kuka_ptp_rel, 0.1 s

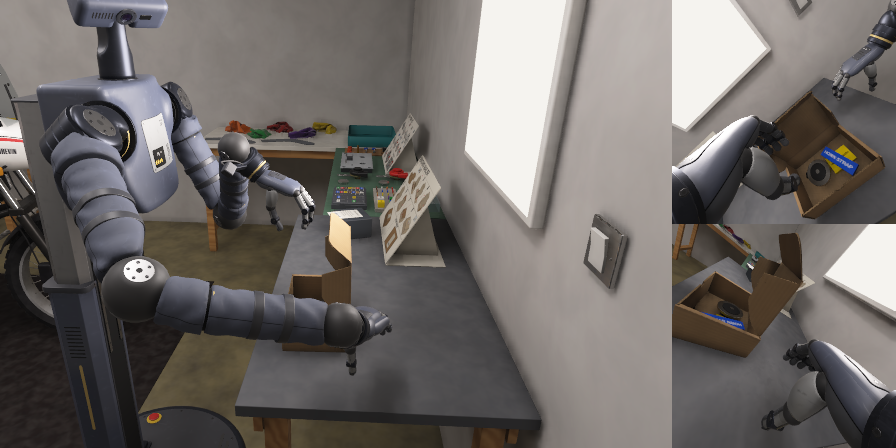R joints 44 48 -57 66 121 -53 -82, 581 -259 898, 12 28 -95, 36 88 31, 88, tips 15 -5 124, 21 98 125, 4 98 125, -13 99 122, -28 98 106. L joints 24 2 -50 132 -13 -110 37, 419 -10 1063, 18 -2 -98, -97 14 -18, 46, tips 15 -16 124, 21 -77 125, 4 -77 125, -12 -78 121, -28 -80 109. Torso joints 798. Base. Camera 527 -1066 1487, 0 93 -37, 100 1 2

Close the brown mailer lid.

R: PTP_REL {A1 0.09, A2 -0.13, A3 -0.03, A4 -0.19, A5 -0.03, A6 -0.07, A7 0.00}
R: GRIP(88.6)
L: PTP_REL {A1 2.49, A2 -0.38, A3 1.19, A4 -2.43, A5 1.29, A6 0.85, A7 0.18}
L: GRIP(45.4)
